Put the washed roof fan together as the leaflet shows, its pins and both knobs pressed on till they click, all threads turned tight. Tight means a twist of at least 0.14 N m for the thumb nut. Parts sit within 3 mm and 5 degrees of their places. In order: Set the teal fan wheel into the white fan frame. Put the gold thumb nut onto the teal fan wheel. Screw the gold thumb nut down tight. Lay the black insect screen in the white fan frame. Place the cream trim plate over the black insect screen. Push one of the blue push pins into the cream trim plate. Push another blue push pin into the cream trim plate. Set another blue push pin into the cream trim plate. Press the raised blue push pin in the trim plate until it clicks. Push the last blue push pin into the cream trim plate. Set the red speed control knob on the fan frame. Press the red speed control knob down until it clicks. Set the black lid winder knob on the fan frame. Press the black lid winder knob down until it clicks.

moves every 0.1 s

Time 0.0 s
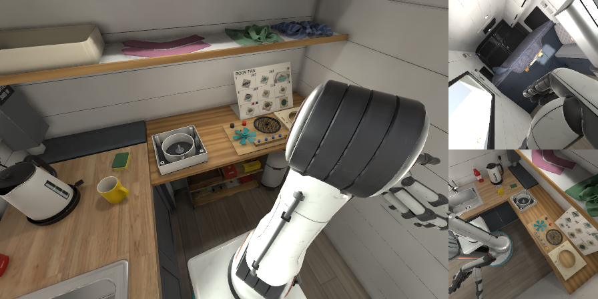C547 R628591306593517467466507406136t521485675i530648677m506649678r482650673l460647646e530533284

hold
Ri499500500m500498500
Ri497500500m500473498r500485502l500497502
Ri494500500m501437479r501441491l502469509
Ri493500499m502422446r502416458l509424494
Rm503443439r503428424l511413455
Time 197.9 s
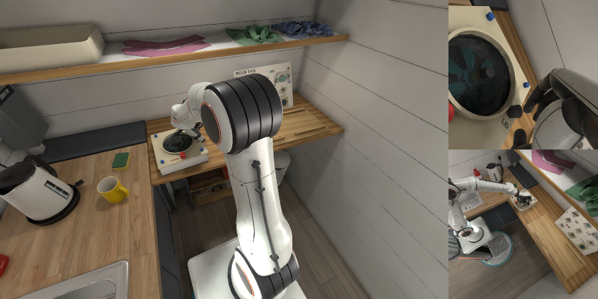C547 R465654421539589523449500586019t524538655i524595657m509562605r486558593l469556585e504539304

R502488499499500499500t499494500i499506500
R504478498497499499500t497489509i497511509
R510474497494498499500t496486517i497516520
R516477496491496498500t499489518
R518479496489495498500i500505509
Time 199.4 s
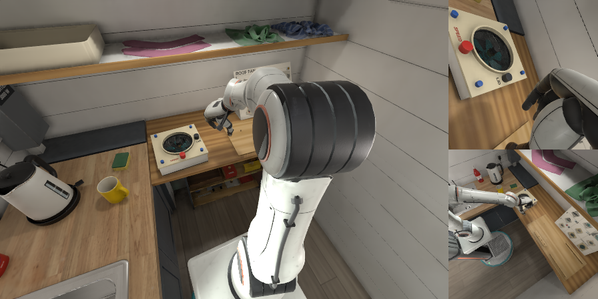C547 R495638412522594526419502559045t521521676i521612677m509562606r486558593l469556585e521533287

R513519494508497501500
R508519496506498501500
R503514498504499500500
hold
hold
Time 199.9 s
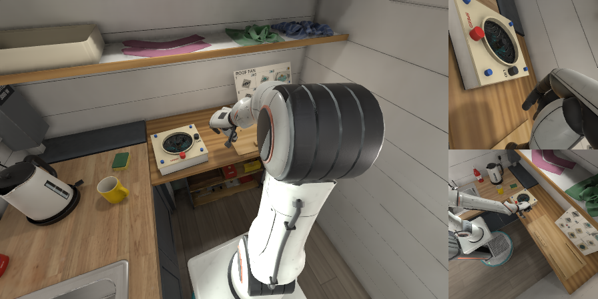C547 R498646411520591536418495556045t521521676i521612677m509562606r486558593l469556585e522532286

hold
hold
R500500500
hold
R499500499
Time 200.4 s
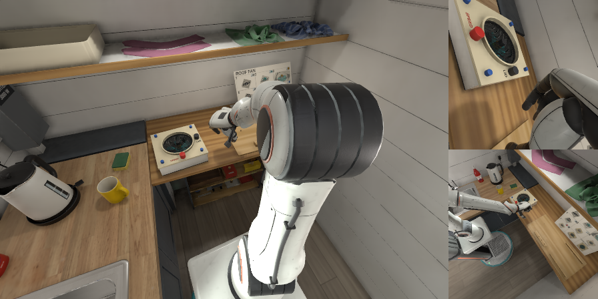C547 R498646412520591536417496556045t521521676i521612677m509562606r486558593l469556585e522532286

hold
hold
hold
hold
hold
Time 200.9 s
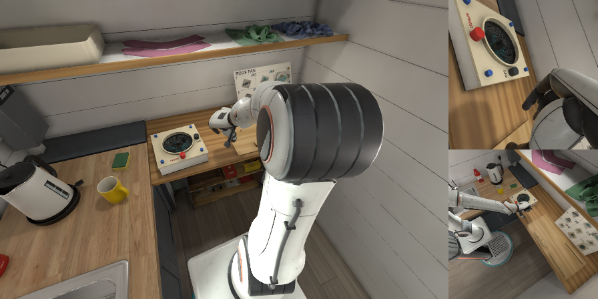C547 R498646411520591536417496556045t521521676i521612677m509562606r486558593l469556585e522532286

hold
hold
hold
hold
hold
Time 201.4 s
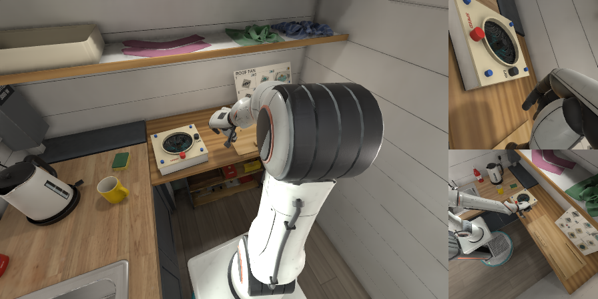C547 R498646411520591536417496556045t521521676i521612677m509562606r486558593l469556585e522532286

done
